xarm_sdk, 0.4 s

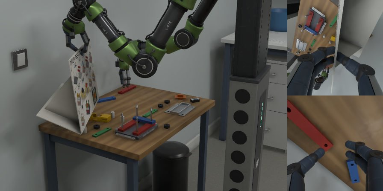R 649 -268 68, 0 0 -100, -74 68 0, 41, tips 0 -30 145, 12 28 147, -12 29 147. L 530 318 400, -1 -32 -95, 92 36 -13, 0, tips 0 7 144, 12 -6 146, -12 -6 146. Base. Camera -508 1827 848, 42 -84 -34, -90 -44 0
right.set_servo_cartesian([648.9, -268.1, 68.0, 180.0, -0.2, -132.6])
right.set_gripper_position(279)
right.move_thumb(0.0, -29.9, 145.4)
right.move_index(11.5, 28.5, 147.0)
right.move_middle(-11.5, 28.7, 146.7)
left.set_servo_cartesian([530.2, 318.3, 399.9, -171.9, 17.1, 113.8])
left.set_gripper_position(0)
left.move_thumb(0.0, 7.3, 144.3)
left.move_index(11.5, -6.2, 146.1)
left.move_middle(-11.5, -6.1, 146.1)
base.move(0.0, 0.0, 0.0)

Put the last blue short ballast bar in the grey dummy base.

right.set_servo_cartesian([648.3, -268.1, 68.4, 180.0, -0.2, -132.6])
right.set_gripper_position(277)
right.move_thumb(0.0, -29.7, 145.4)
right.move_index(11.5, 28.6, 147.0)
left.set_servo_cartesian([556.0, 272.1, 400.6, -172.3, 17.2, 108.6])
left.move_thumb(0.0, -19.7, 127.3)
left.move_index(11.5, 16.6, 133.4)
left.move_middle(-11.5, 16.6, 133.3)
base.move(0.4, -0.8, 4.0)
